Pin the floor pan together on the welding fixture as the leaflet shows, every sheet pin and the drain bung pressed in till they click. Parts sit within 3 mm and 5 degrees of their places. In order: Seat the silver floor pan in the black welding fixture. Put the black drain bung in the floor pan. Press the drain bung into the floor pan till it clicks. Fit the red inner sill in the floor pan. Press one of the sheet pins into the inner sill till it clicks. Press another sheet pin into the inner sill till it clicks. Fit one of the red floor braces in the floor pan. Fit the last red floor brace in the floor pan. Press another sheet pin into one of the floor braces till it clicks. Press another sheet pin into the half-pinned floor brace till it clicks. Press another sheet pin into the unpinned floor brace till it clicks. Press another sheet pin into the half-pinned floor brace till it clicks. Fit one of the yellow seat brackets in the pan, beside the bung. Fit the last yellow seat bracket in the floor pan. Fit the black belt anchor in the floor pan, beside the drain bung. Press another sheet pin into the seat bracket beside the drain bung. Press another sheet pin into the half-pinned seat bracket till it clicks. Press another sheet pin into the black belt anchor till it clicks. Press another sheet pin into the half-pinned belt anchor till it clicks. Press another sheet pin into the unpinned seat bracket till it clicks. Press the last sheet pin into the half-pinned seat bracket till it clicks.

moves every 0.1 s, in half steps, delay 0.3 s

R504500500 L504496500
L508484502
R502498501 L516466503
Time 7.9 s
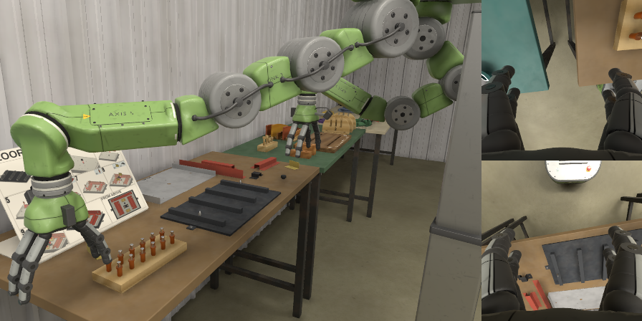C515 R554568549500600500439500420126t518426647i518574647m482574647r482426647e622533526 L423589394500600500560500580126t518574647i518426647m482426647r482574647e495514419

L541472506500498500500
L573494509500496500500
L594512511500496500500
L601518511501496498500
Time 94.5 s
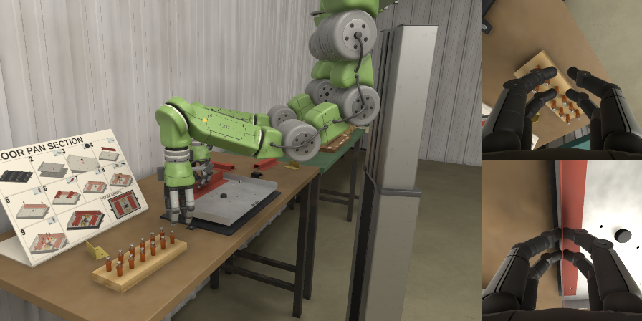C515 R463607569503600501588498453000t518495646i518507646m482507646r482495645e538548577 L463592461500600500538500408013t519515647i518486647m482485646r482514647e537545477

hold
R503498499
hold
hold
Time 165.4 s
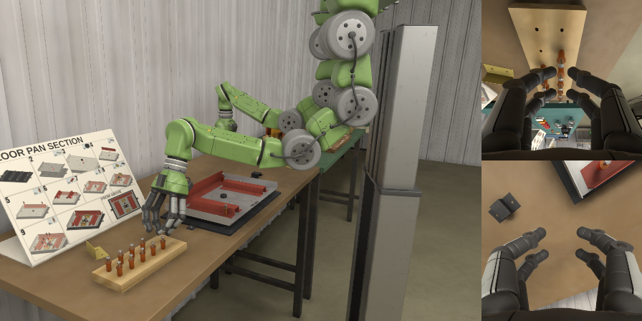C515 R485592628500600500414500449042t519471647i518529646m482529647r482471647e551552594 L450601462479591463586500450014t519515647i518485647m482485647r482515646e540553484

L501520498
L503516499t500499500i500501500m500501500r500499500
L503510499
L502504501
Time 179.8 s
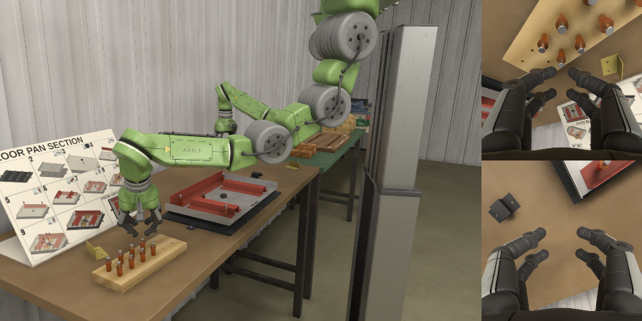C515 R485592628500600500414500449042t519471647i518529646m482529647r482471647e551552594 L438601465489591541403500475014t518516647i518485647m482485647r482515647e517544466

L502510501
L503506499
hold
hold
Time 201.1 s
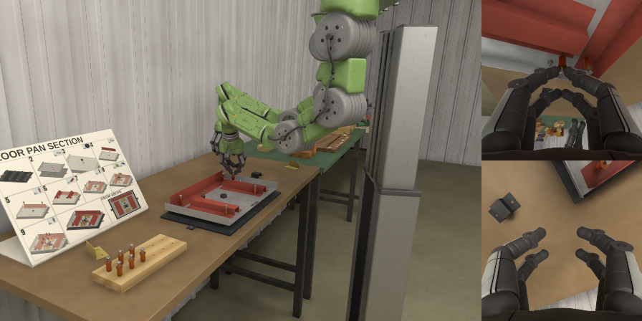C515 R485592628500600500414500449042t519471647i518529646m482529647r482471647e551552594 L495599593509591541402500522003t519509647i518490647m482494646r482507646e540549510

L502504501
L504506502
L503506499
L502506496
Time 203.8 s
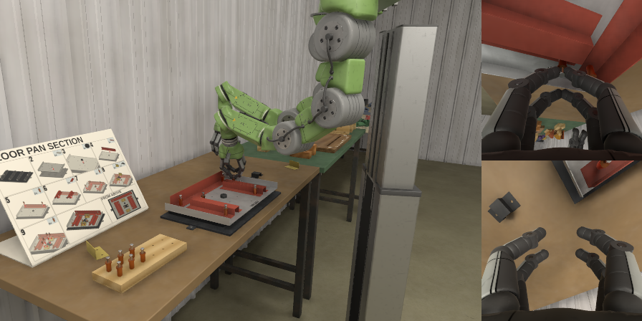C515 R485592629500600500414500449042t519471647i518529646m482529647r482471647e551552594 L496604594511591540402502522001t519509646i518491647m482495645r482506645e540550510

hold
L501494498t500492496i500512494m500510495r500490495
L501496498t499500500i500501500m500501500r500499500
Lt500501500i500499500m500499500r500501500
L502498496t500502500i500499500m500499500r500501500
Lt500502499i500499499m500498499r500502499
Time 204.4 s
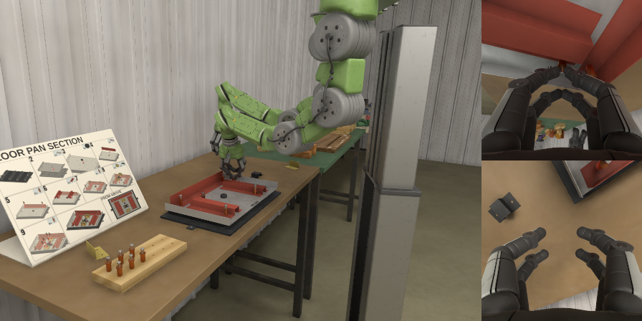C515 R485592628500600500414500449042t519471647i518529646m482529647r482471647e551552594 L496604594511591541402502522003t519510647i518490647m482494646r482506645e540550510

Lt500502499i500499499m500498499r500502499
Lt500503500i500497499m500497500r500503500
Lt500502500
Lm500497500r500503500
L503502497m500496501r500503501
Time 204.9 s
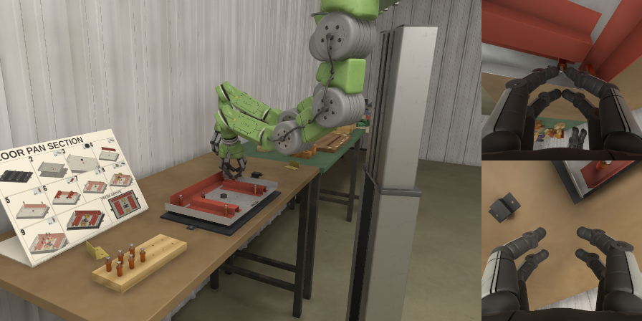C515 R485592628500600500414500449042t519471647i518529646m482529647r482471647e551552594 L496604594511591541402502522008t519512646i518488647m482492645r482508645e540550510

Lr500503501
Lm500497501
hold
Lr500501500
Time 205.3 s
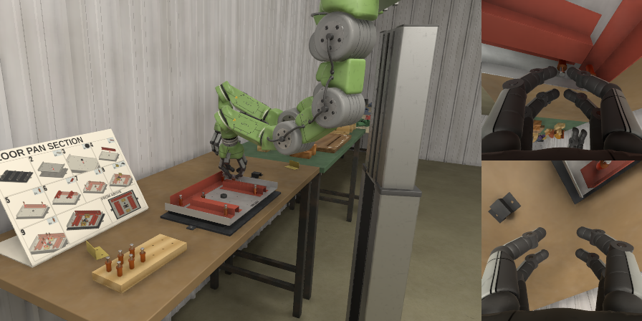C515 R485592628500600500414500449042t519471647i518529646m482529647r482471647e551552594 L496604594511591541402502522013t519514646i518485646m482489645r482512645e540550510

L497486492499498502500
L492464485499496502500
L478460466497492503500t500502500i500499500m500498500r500502500
L459476437493486506500
L446492417490482508500
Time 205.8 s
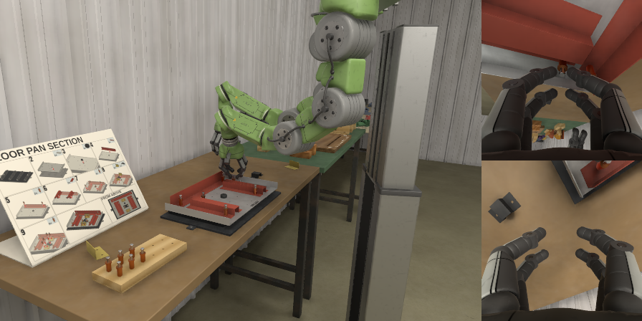C515 R485592628500600500414500449042t519471647i518529646m482529647r482471647e551552594 L495603593510591540402501521013t519514646i518485646m482486646r482514646e540550510

L441496413488480508500
L438498414488480508500
L438500414487480509500
L439500412489480510500
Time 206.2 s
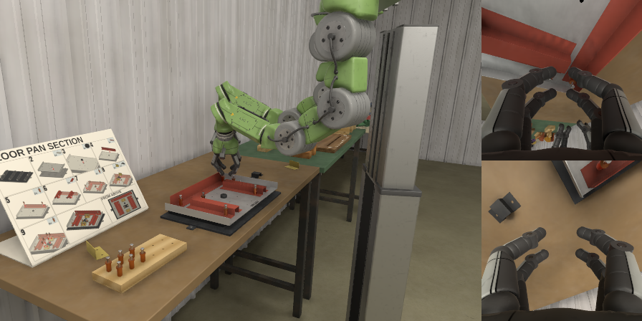C515 R485592628500600500414500449042t519471647i518529646m482529647r482471647e551552594 L487598581503593537401498512015t519516646i518485646m482485646r482515646e541550505

L439498412489480510500
L439500412487480509500
L438500414487480509500
L438498414489480510500
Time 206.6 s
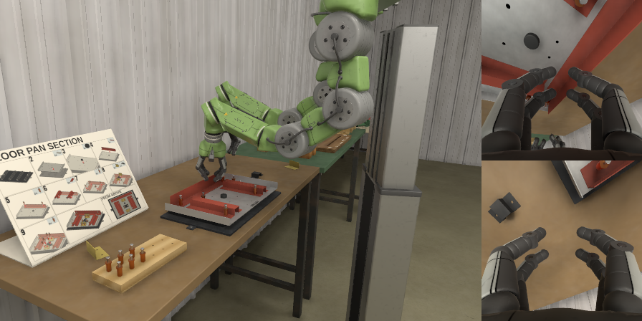C515 R485592628500600500414500449042t519471647i518529646m482529647r482471647e551552594 L473598563492596529400493497016t519516646i518484646m482484646r482516646e540550500

L441498413489480510500
L439500412487480509500
L438500414487480509500
L438498414489478510500
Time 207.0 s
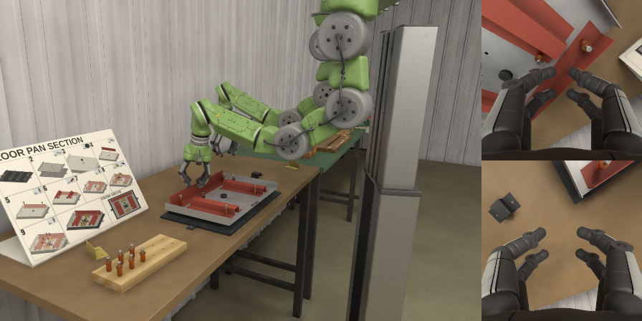C515 R485592628500600500414500449042t519471647i518529646m482529647r482471647e551552594 L458598541482597517403485482016t519516646i518484646m482484646r482516646e537550496

L440498415489478510500
L438498414487480509500
L438498414487480509500
L438498414489480510500
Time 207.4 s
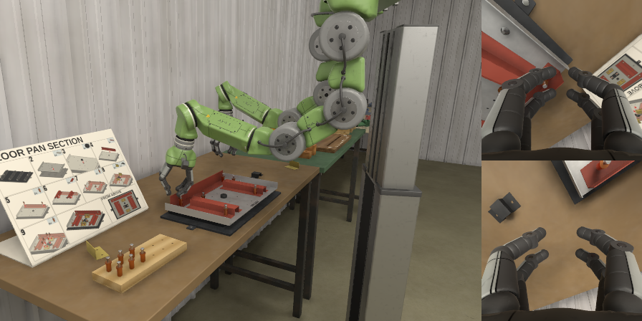C515 R485592628500600500414500449042t519471647i518529646m482529647r482471647e551552594 L444598522474596506408477469016t519516646i518484646m482484646r482516646e532549493

L438498414489480510500
L438498414486480511500
L438498414486480511500
L438498416489480510500
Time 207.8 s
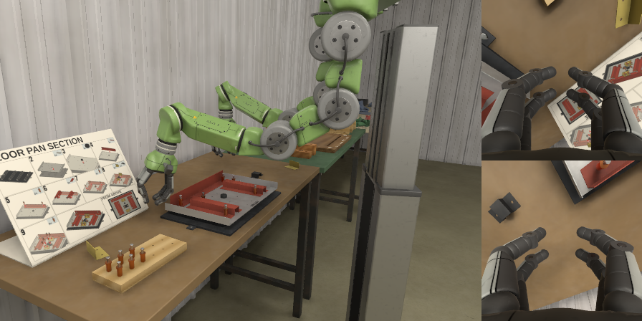C515 R485592628500600500414500449042t519471647i518529646m482529647r482471647e551552594 L431598503469595493415469458016t519516646i518484646m482484646r482516646e525548491

L439498417489480510500
L439500417488480512500
L439502417488480512500
L449514430490484508500
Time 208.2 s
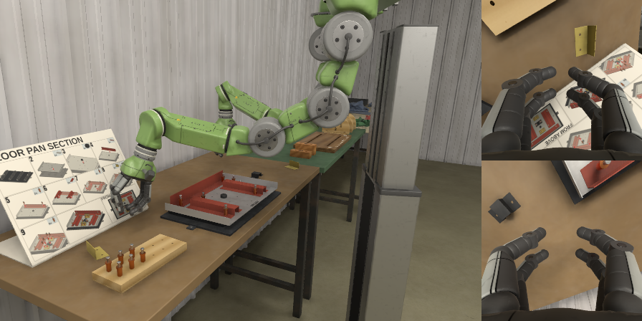C515 R485592628500600500414500449042t519471647i518529646m482529647r482471647e551552594 L419598486465592482423461450016t519516646i518484646m482484646r482516646e517545489

L469532457493490506500
L487534481
L497518497498498504500
hold
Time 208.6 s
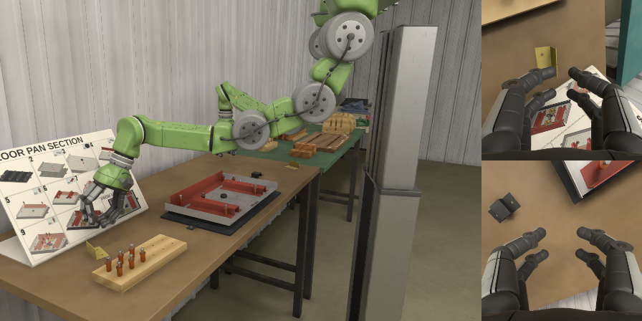C515 R485592628500600500414500449042t519471647i518529646m482529647r482471647e551552594 L406600469463588469433452443016t519516646i518484646m482484646r482516646e507540485

L504498502
hold
hold
hold
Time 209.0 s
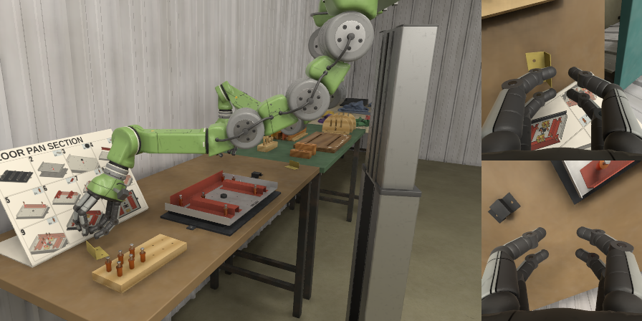C515 R485592628500600500414500449042t519471647i518529646m482529647r482471647e551552594 L404604466463587467435450442016t519516646i518484646m482484646r482516646e505539485

L501498503
hold
hold
hold
L505524498
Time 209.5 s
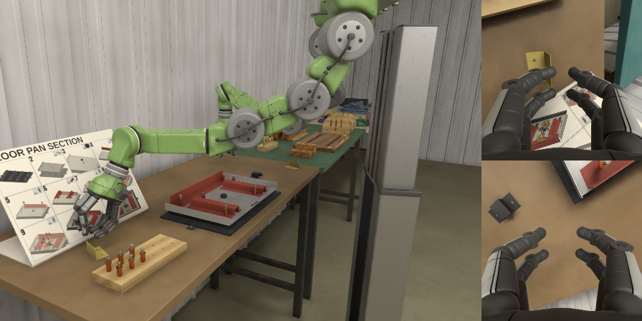C515 R485592628500600500414500449042t519471647i518529646m482529647r482471647e551552594 L404604466462587467435450442016t519516646i518484646m482484646r482516646e504539485

L507546494
L506546496
L501530498
L503524499
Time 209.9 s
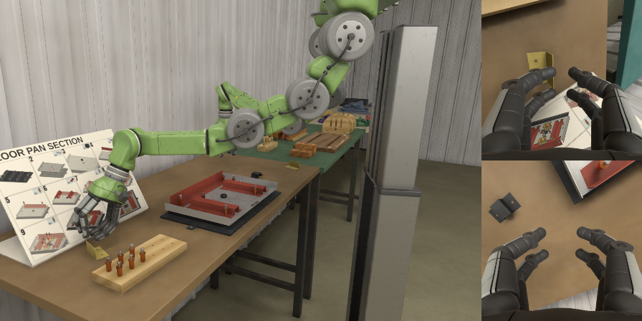C515 R485592628500600500414500449042t519471647i518529646m482529647r482471647e551552594 L405608466463587467435450442016t519516646i518484646m482484646r482516646e504539485

L503516499
hold
hold
L504498500
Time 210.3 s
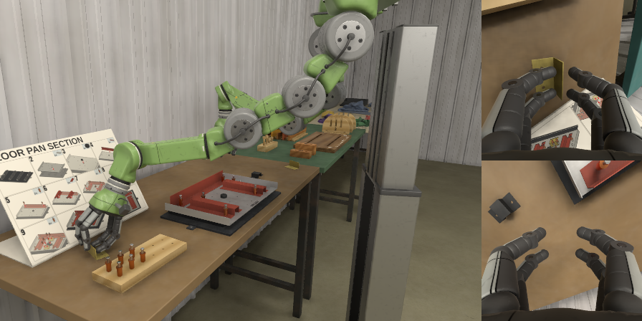C515 R485592628500600500414500449042t519471647i518529646m482529647r482471647e551552594 L405615466463587467435450442016t519516646i518484646m482484646r482516646e503539485

Lt500498500i500502500m500502500r500498500
Lt500496500i500505500m500505500r500496500
hold
Lt500496500i500505500m500505500r500496500
Lt500496500i500505500m500505500r500496500
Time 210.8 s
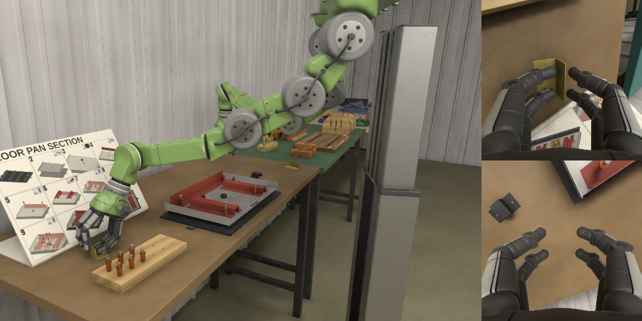C515 R485592628500600500414500449042t519471647i518529646m482529647r482471647e551552594 L405616466463587467435450442014t519515646i518485646m482485646r482515646e503539485

Lt500496500i500505500m500505500r500496500
Lt500496500i500505500m500505500r500496500
Lt499500500i500502499m500501499r500499500
Lt500493496i500512494m500511494r500489494
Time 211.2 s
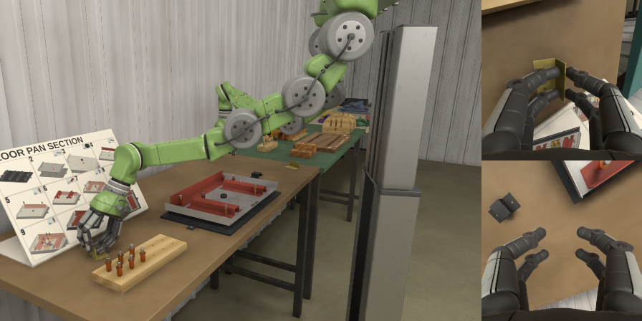C515 R485592628500600500414500449042t519471647i518529646m482529647r482471647e551552594 L405616466462587467435450442003t519510646i518491647m482491647r482510646e502539485

Lt500486492i500522488m500521488r500478488
Lt500481490i500527484m500527484r500472484
Li500525485m500525485r500474485
Lm500524486
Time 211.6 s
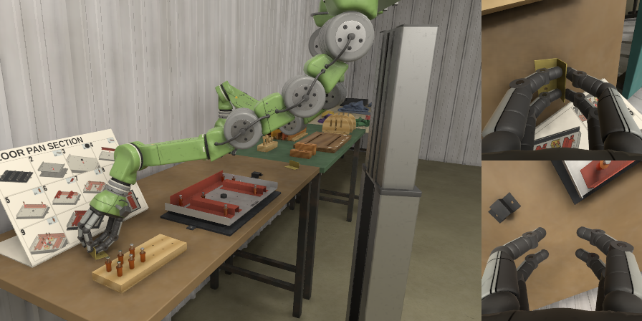C515 R485592628500600500414500449042t519471647i518529646m482529647r482471647e551552594 L405616466463587467435450442000t518509646i518494646m482494646r482508646e502539485

hold
Li500524486
L503498499
L506482501
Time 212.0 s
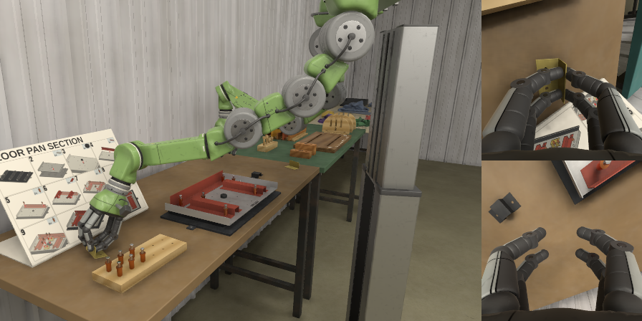C515 R485592628500600500414500449042t519471647i518529646m482529647r482471647e551552594 L405615466463587467435450442000t518508645i518495645m482495645r482507645e502539485

L511464505
L512454508
L510454507
L507470503
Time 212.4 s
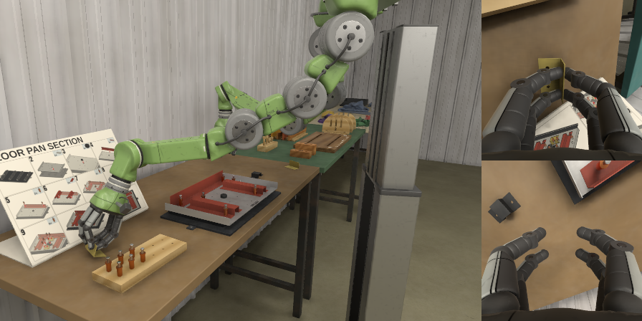C515 R485592628500600500414500449042t519471647i518529646m482529647r482471647e551552594 L405613466463587467435450442000t518507645i518495645m482495645r482506645e503540485

hold
hold
hold
L504472502
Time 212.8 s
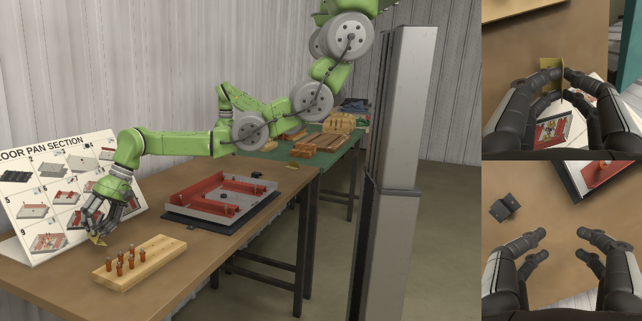C515 R485592628500600500414500449042t519471647i518529646m482529647r482471647e551552594 L407606467462587467435450442000t518506645i518495646m482495645r482506645e507541485

L509446509501502498500
L525440531501510494500
L544450553502520492500
L557470573501526489500i500525485m500525486r500476487
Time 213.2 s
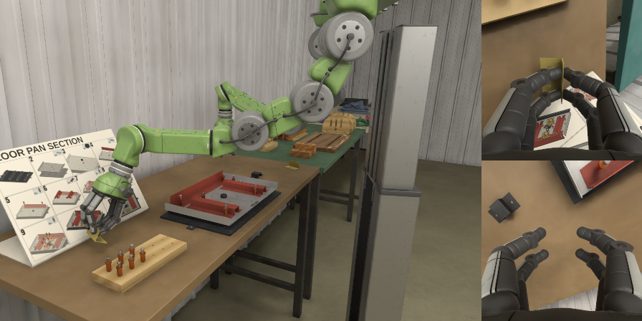C515 R485592628500600500414500449042t519471647i518529646m482529647r482471647e551552594 L407602468462587467435450443000t518506645i518495646m482495645r482506645e507541486

L563488582501530487500
L562498584502532486500
L562500584502532486500
L562500584502530486500
